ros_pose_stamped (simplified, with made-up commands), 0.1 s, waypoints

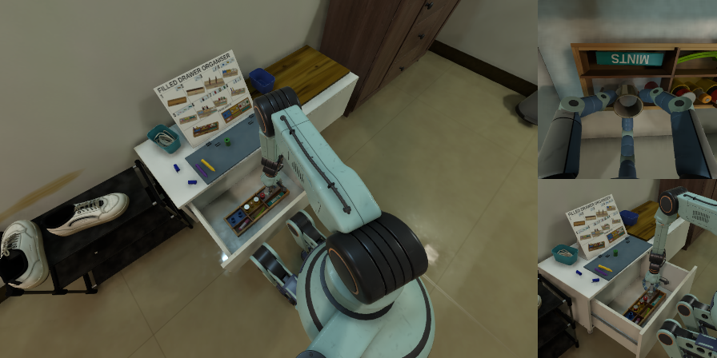R 412 -153 69, 2 4 -100, 51 86 5, 38, tips 0 -26 146, 24 13 147, -23 14 146. Base. Camera 71 167 1048, 34 -32 -89, -68 -73 0
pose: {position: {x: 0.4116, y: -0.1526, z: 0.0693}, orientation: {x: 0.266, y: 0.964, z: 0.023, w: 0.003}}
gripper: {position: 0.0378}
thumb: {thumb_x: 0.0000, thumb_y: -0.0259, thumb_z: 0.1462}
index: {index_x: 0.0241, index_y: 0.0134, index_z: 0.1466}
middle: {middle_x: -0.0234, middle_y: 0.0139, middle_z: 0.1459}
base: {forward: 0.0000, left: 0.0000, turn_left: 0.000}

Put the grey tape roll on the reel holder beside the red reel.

pose: {position: {x: 0.4123, y: -0.1518, z: 0.0643}, orientation: {x: 0.267, y: 0.963, z: 0.021, w: 0.007}}
gripper: {position: 0.0232}
thumb: {thumb_x: 0.0000, thumb_y: -0.0171, thumb_z: 0.1429}
index: {index_x: 0.0125, index_y: 0.0057, index_z: 0.1421}
middle: {middle_x: -0.0130, middle_y: 0.0075, middle_z: 0.1419}
base: {forward: -0.0001, left: 0.0001, turn_left: 0.000}
